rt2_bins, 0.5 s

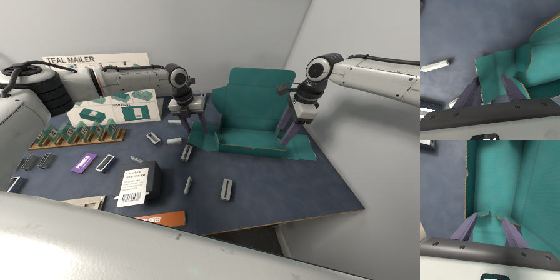R 560 -193 80, -2 1 -100, 100 4 -2, 73. L 541 158 35, 2 -20 -98, 8 -98 20, 66. Base. Head 12 52. Camera 140 17 508, 60 13 -79, 21 -98 0

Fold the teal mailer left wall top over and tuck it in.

0 128 128 128 129 129 128 106 129 116 144 118 127 128 156 128 128 128 128 128
